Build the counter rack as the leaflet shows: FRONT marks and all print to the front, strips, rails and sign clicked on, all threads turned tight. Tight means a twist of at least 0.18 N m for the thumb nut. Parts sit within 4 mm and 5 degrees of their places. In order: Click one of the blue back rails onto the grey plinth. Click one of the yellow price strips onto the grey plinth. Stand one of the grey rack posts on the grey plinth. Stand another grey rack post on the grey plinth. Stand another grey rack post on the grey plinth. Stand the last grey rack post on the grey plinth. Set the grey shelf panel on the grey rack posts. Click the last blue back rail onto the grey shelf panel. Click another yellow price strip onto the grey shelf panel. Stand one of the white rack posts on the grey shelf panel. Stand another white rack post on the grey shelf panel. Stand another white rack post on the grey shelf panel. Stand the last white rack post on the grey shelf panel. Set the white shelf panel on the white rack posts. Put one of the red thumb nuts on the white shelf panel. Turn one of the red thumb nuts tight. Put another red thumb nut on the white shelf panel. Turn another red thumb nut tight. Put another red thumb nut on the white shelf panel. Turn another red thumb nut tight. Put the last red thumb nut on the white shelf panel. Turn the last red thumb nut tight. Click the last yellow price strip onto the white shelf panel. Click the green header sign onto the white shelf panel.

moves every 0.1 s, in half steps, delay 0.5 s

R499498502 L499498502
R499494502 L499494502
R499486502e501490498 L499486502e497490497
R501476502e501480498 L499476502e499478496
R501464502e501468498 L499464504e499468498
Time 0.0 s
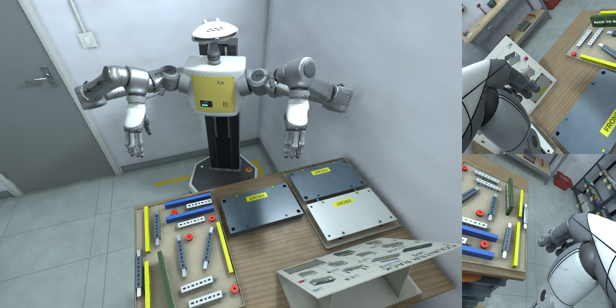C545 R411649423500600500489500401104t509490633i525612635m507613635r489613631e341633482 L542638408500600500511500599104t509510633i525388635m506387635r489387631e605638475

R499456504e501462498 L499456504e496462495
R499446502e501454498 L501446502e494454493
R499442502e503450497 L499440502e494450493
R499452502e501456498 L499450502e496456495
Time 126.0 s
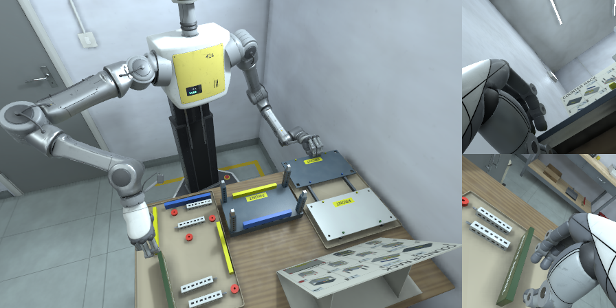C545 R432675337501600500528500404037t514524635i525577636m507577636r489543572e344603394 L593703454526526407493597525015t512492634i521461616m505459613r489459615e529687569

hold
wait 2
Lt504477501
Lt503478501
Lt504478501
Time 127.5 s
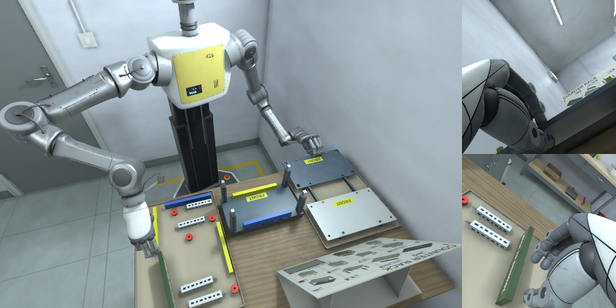C545 R432675337500600500528500404037t514524635i525577636m507577636r489543572e344603394 L593704454526526407493597525001t514474637i522457619m505456615r489458616e529687569

L499470504495500497500
L501454504491500497500r501503499
L501438502488502495500r501503498
L499418502483502491500i500510491m501508495
L499404504480502489500r500503497
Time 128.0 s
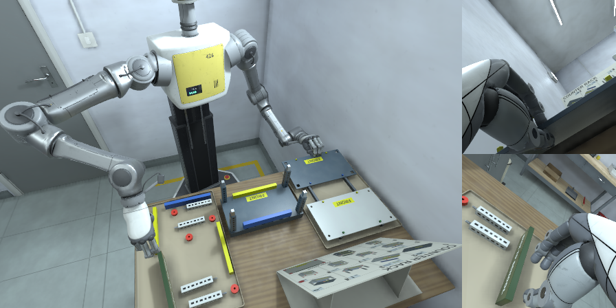C545 R432675337500600500528500404037t514524635i525577636m507577636r489543572e344603394 L593704454526526407494597525000t515472636i522457618m506456616r489458615e529687569

L503396512484500494500
L503396518491498498500
L480410510496496501500
L450432494
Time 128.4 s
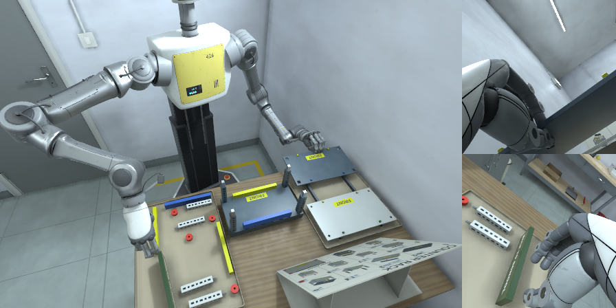C545 R432675337500600500528500404037t514524635i525577636m507577636r489543572e344603394 L594695454527520406496598520000t514473637i522458618m506457617r489458615e529687570

L426458470496498501500
L414478450
L411488439
L415490438498502499500
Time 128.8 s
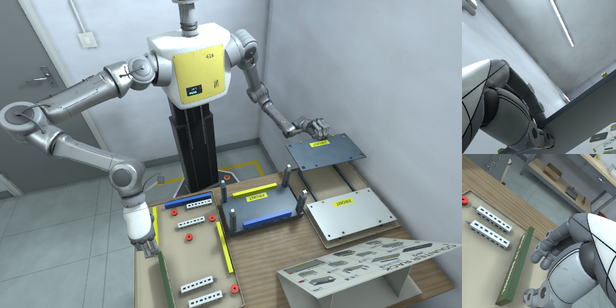C545 R432675337500600500528500404037t514524635i525577636m507577636r489543572e344603394 L594674456527510404501599511000t514473637i522457618m506457617r489459615e529686573

L415492438499504498500
L415494438499506498500
L415494438499504498500
L414496436
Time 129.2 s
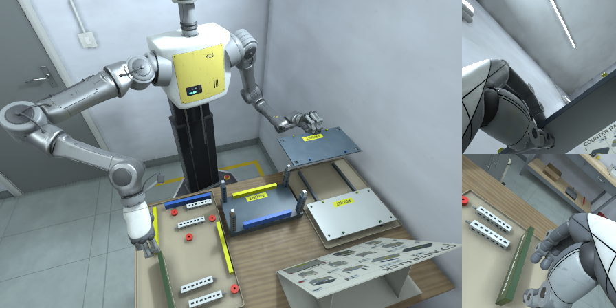C545 R432675337500600500528500404037t514524635i525577636m507577636r489543572e344603394 L581664450529510405500599510000t514473637i522457618m506457617r489459615e519689571

L414498436
L414498436
L416496435
L416498435e457502448
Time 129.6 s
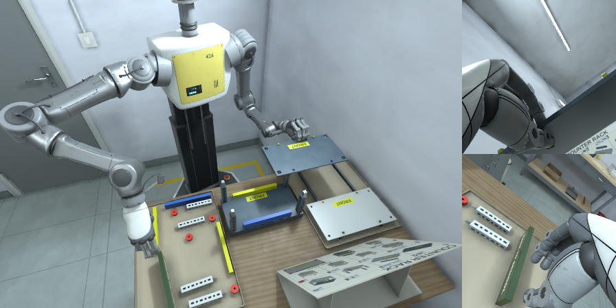C545 R432675337500600500528500404037t514524635i525577636m507577636r489543572e344603394 L563663436528510404501599511000t514473637i522457618m506457617r489459615e509693561

L422500440e470500457
L428500446e480500462
L441498457e486500469
L457500469
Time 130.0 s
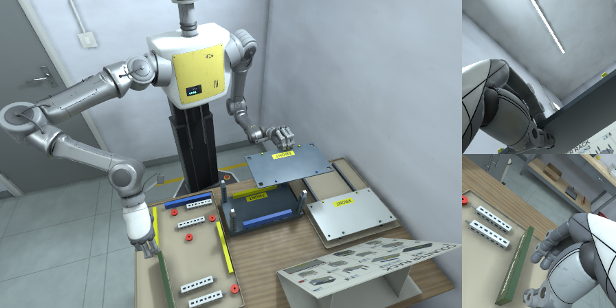C545 R432675337500600500528500404037t514524635i525577636m507577636r489543572e344603394 L545663422528510404501599511000t514473637i522457618m506457617r489459615e496696550

L471504479
L482506489
L491502497e507502496
Le512502498
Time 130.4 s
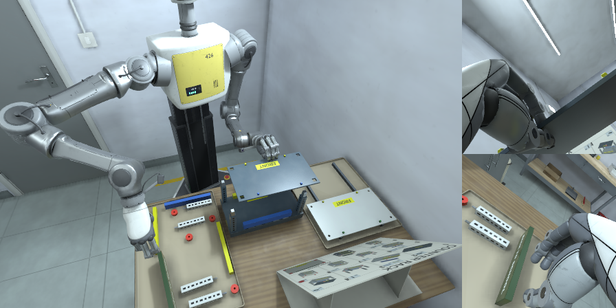C545 R432675337500600500528500404037t514524635i525577636m507577636r489543572e344603394 L529662409528510404501599511000t514473637i522457618m506457617r489459615e488696540

hold
hold
hold
hold
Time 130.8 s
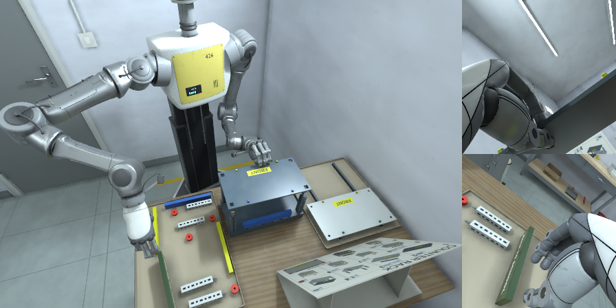C545 R432675337500600500528500404037t514524635i525577636m507577636r489543572e344603394 L522663403527510404501599511000t514473637i522457618m506457617r489459615e485695537

L501504504498500499500
L501510504496498499500
L503512503496498499500
L502512501498498499500e510502499
L501512502e515504502
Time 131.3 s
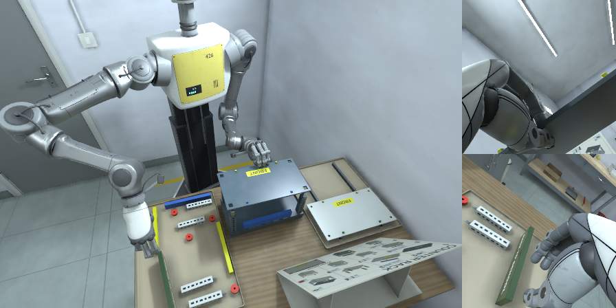C545 R432675337500600500528500404037t514524635i525577636m507577636r489543572e344603394 L521664403527510404501599511000t514473637i522457618m506457617r489459614e486695537

L501510504e513502502
Le506502500
hold
L499498502
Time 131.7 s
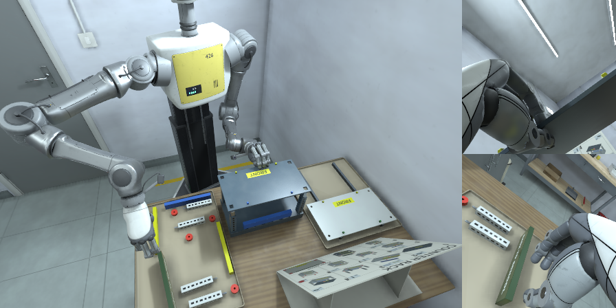C545 R432675337500600500528500404037t514524635i525577636m507577636r489543572e344603394 L521666403528508404502600509000t514473637i522457618m506457617r489459614e487695537

hold
hold
L501500504498498501500
Le504500499
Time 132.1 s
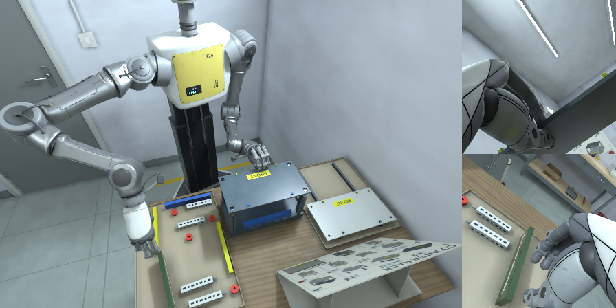C545 R432675337500600500528500404037t514524635i525577636m507577636r489543572e344603394 L522668403528508404503600510000t514473637i522457618m506457617r489459615e489696538

L499500502
L499500502499500498500e513502500
L501502504e513502502
L501504504e513502502
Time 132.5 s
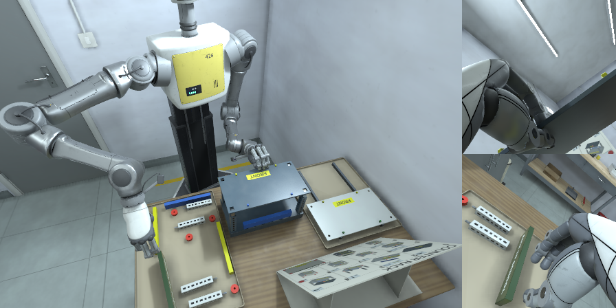C545 R432675337500600500528500404037t514524635i525577636m507577636r489543572e344603394 L521668403528509404503600510000t514473637i522457618m506457617r489459615e489696538

L501506504e511502501
L501508504e511502501
L501508504e510502499
L501510502e510502499
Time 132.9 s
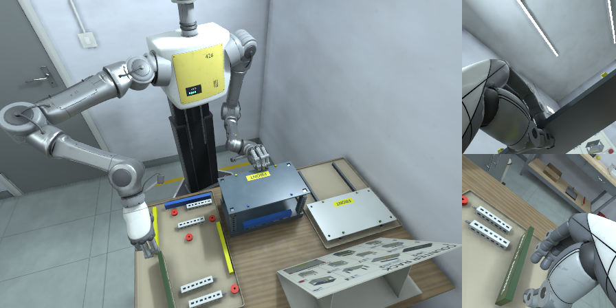C545 R432675337500600500528500404037t514524635i525577636m507577636r489543572e344603394 L521669403529509405503599510000t514473637i522457618m506457617r489459614e490696538

L501510502e510502499
L501508504e508502500
L501508504e506500498
L499508504e506500498
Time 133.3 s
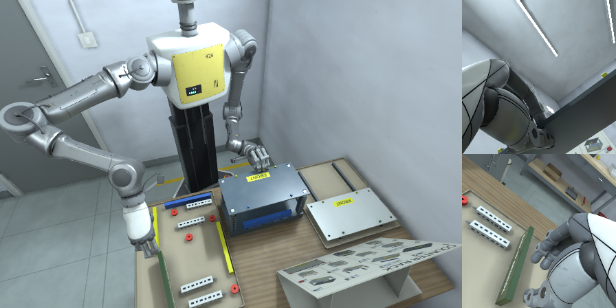C545 R432675337500600500528500404037t514524635i525577636m507577636r489543572e344603394 L521671403529509405503599510000t514473637i522457618m506457617r489459615e492696539

L499508502e506502498
L501508502e506502498
Le503500497
L501500504
